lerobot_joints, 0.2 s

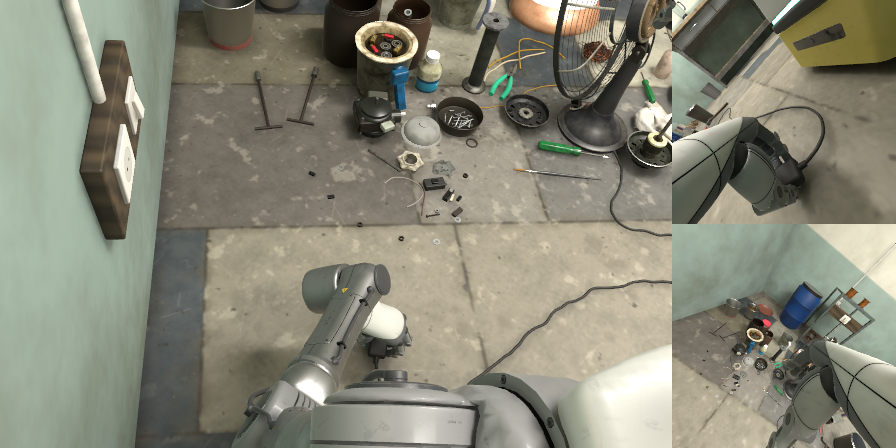R joints 85 72 -57 116 -105 85 -117, 560 -194 700, 0 0 -100, 100 0 0, 104, tips 9 -10 133, 25 112 135, 7 113 135, -11 113 131. L joints 17 12 -32 64 59 -61 -94, 488 100 39, 13 -4 -99, 23 97 -1, 30, tips 15 -28 134, 26 -74 135, 7 -74 135, -11 -45 61. Torso joints 275. Camera -8 315 1163, 57 -11 -81, -8 -99 8
{"right_j1.pos": 84.7, "right_j2.pos": 71.9, "right_j3.pos": -56.9, "right_j4.pos": 115.9, "right_j5.pos": -105.0, "right_j6.pos": 85.2, "right_j7.pos": -116.6, "right_grip.pos": 100, "right_thumb_x.pos": 8.8, "right_thumb_y.pos": -10.0, "right_thumb_z.pos": 133.1, "right_index_x.pos": 24.9, "right_index_y.pos": 112.3, "right_index_z.pos": 134.9, "right_middle_x.pos": 6.5, "right_middle_y.pos": 112.7, "right_middle_z.pos": 135.3, "right_ring_x.pos": -11.4, "right_ring_y.pos": 113.1, "right_ring_z.pos": 131.3, "left_j1.pos": 16.9, "left_j2.pos": 11.7, "left_j3.pos": -31.8, "left_j4.pos": 64.3, "left_j5.pos": 59.2, "left_j6.pos": -61.5, "left_j7.pos": -94.0, "left_grip.pos": 29, "left_thumb_x.pos": 14.9, "left_thumb_y.pos": -27.9, "left_thumb_z.pos": 133.9, "left_index_x.pos": 25.9, "left_index_y.pos": -74.0, "left_index_z.pos": 135.4, "left_middle_x.pos": 6.8, "left_middle_y.pos": -74.1, "left_middle_z.pos": 135.0, "left_ring_x.pos": -10.7, "left_ring_y.pos": -45.0, "left_ring_z.pos": 61.3, "t1.pos": 275.1}

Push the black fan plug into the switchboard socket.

{"right_j1.pos": 84.7, "right_j2.pos": 71.9, "right_j3.pos": -56.9, "right_j4.pos": 115.9, "right_j5.pos": -105.0, "right_j6.pos": 85.1, "right_j7.pos": -116.6, "right_grip.pos": 100, "right_thumb_x.pos": 8.8, "right_thumb_y.pos": -9.9, "right_thumb_z.pos": 133.1, "right_index_x.pos": 24.9, "right_index_y.pos": 112.2, "right_index_z.pos": 134.9, "right_middle_x.pos": 6.5, "right_middle_y.pos": 112.7, "right_middle_z.pos": 135.4, "right_ring_x.pos": -11.4, "right_ring_y.pos": 113.0, "right_ring_z.pos": 131.4, "left_j1.pos": 17.1, "left_j2.pos": 11.7, "left_j3.pos": -31.7, "left_j4.pos": 64.1, "left_j5.pos": 59.3, "left_j6.pos": -61.5, "left_j7.pos": -94.1, "left_grip.pos": 14, "left_thumb_x.pos": 17.9, "left_thumb_y.pos": -60.4, "left_thumb_z.pos": 121.8, "left_index_x.pos": 23.4, "left_index_y.pos": -56.3, "left_index_z.pos": 129.4, "left_middle_x.pos": 6.0, "left_middle_y.pos": -57.3, "left_middle_z.pos": 128.2, "left_ring_x.pos": -10.7, "left_ring_y.pos": -47.0, "left_ring_z.pos": 60.3, "t1.pos": 275.2}
